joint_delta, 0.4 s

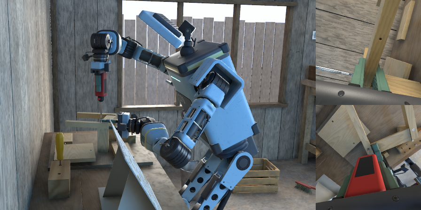R joints 138 0 -94 65 -67 96 -86, 511 45 1114, -1 0 -100, -47 -88 0, 42. L joints 63 28 -78 121 -44 -66 -7, 501 17 942, 95 -31 2, 2 -3 -100, 15. Torso joints 417. Base. Camera 632 1763 1405, -21 -95 -21, -98 21 2

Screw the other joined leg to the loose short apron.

R484498491500494488499488 L489501495481501509522492 T498 B500500500
